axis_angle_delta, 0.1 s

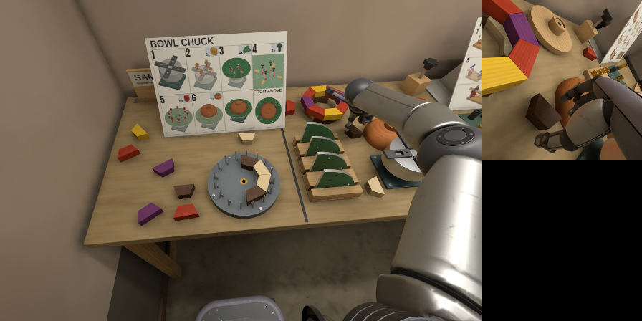R 615 -435 903, 0 0 -100, 43 -90 0, 36, tips 13 6 105, 12 73 105, 5 36 62, -8 34 55. Base. Head -6 54. Camera 123 -10 1445, 58 -6 -81, -10 -100 0

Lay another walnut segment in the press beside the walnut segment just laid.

position: 0.0 0.0 0.1; gripper: 3.6; thumb: 0.0 0.0 0.0; index: 0.0 0.0 0.0; middle: 0.0 0.0 0.0; ring: 0.0 0.0 0.0
base: 0.0 0.0 0.0
head: 0.1 0.0
